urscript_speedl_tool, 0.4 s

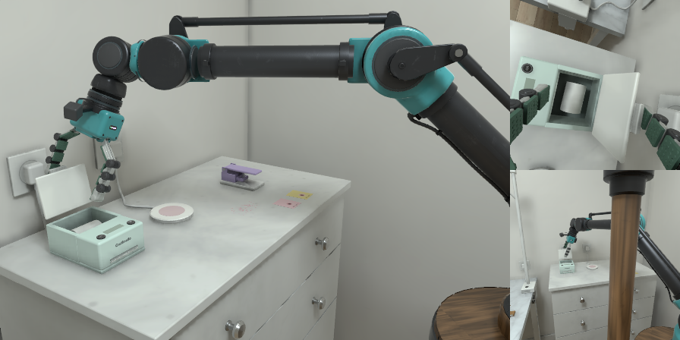R -342 310 817, -36 91 -22, -84 -21 51, 116. Camera 439, 0 32 95, 100 -1 0

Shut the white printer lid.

speedl(in_tool([0.005, -0.119, -0.013, 0.00, 0.00, 0.00]), a=5)
rq_move(0)
